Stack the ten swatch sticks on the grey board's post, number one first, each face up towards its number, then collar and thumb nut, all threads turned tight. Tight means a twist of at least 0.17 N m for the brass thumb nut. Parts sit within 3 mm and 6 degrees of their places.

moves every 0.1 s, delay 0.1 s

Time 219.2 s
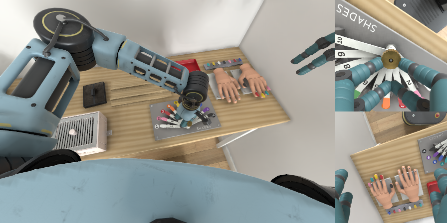C563 R596552311500600500401500511112t519434631i519566631m481566631r481434631e610499235 L519622308500600500425500434016t518516629i519484631m481495630r481504630e449541317 E506563

Lt501477488i500538473
hold
Lt501482492i500530482m500528480r500471479
Lt500494498i500511496m500511495r500489495
Lt500501500i500499500m500499500r500501500
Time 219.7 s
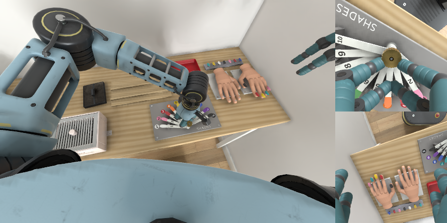C563 R596552311500600500401500511112t519434631i519566631m481566631r481434631e610499235 L519622308500600501424500435014t517515629i519485631m481495630r481505630e449541317 E506563

Lt500503500i500497500m500497500r500503500
L502499494500497500500t500505500i500497500m500495500r500505500
L499499495500482500500t501509501i500496499m500486500r500514500
L495500495500465500500t501510501i500496499r500514500
L493500494500451500500t501505502m500489501
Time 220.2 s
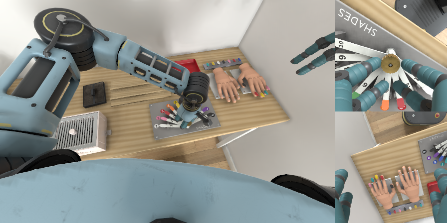C563 R596552312500600500401500511112t519434631i519566631m481566631r481434631e609499236 L519622307500600500434500425030t518524630i519478631m481484631r481516631e448541318 E506563

L493500493500447500500t501498501i500499500m500494500r500506500
L496499493500459500500r500503500
Lm500498500
hold
hold
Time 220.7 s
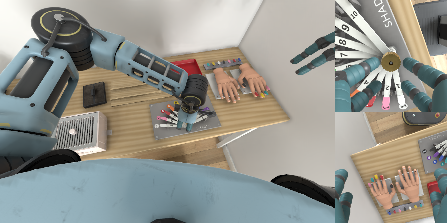C563 R596552312500600500401500511112t519434631i519566631m481566631r481434631e609499236 L518622305500600500477500403030t519523631i519477631m481478631r481522631e447541318 E506563

hold
hold
Lt500496500i500504500m500504500r500496500
hold
Lt500496500i500504500m500504500r500496500
Lt500496500i500504500m500504500r500496500
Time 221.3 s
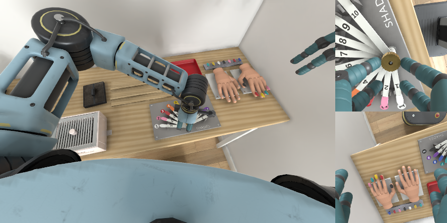C563 R596552312500600500401500511112t519434631i519566631m481566631r481434631e609499236 L518622305500600500478500402023t519519631i519480631m481481631r481519631e447541318 E506563

Lt500501500i500499500m500504500r500496500
Li500499500m500504500r500496500
Lm500504500r500496500
Lm500504500r500496500
Lm500504500r500496500
Lm500504500r500496500
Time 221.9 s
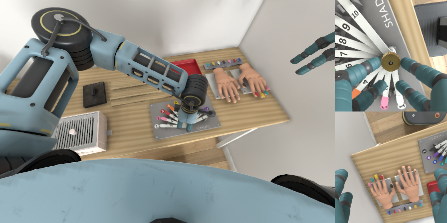C563 R596552312500600500401500511112t519434631i519566631m481566631r481434631e609499236 L518622305500600500478500402025t519520631i519479631m481486631r481514631e447541318 E506563

Lm500504500r500496500
Lm500504500r500496500
Lm500502500r500498500
Lt500490497i500517494m500514493r500486493
Lt500496500i500505500m500504500r500496500
